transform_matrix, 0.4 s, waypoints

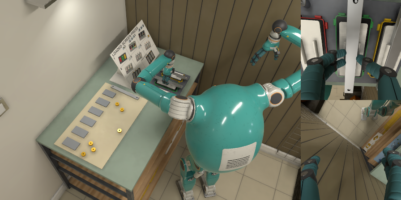R 267 -350 1153, 0 0 -100, 0 100 0, 126, tips 0 -75 146, 12 74 147, -12 74 147. L 497 153 858, 1 -1 -100, 76 -65 1, 20, tips 0 20 145, 12 -17 146, -12 -18 146. Base. Camera -711 571 2262, 60 -15 -79, -23 -97 0
right matrix: -1.000 0.000 0.000 0.267 0.000 1.000 -0.001 -0.350 0.000 -0.001 -1.000 1.153; gripper: 0.126; thumb: 0.000 -0.075 0.146; index: 0.012 0.074 0.147; middle: -0.012 0.074 0.147
left matrix: 0.649 0.761 0.010 0.497 0.761 -0.649 -0.005 0.153 0.002 0.011 -1.000 0.858; gripper: 0.020; thumb: 0.000 0.020 0.145; index: 0.012 -0.017 0.146; middle: -0.012 -0.018 0.146
base: 0.000 0.000 0.000

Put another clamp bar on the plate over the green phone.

right matrix: -1.000 0.001 0.001 0.267 0.001 1.000 0.000 -0.350 -0.001 0.000 -1.000 1.153
left matrix: 0.648 0.761 0.011 0.497 0.761 -0.648 -0.006 0.153 0.003 0.012 -1.000 0.858; gripper: 0.023; thumb: 0.000 0.022 0.145; index: 0.012 -0.019 0.146; middle: -0.012 -0.020 0.146
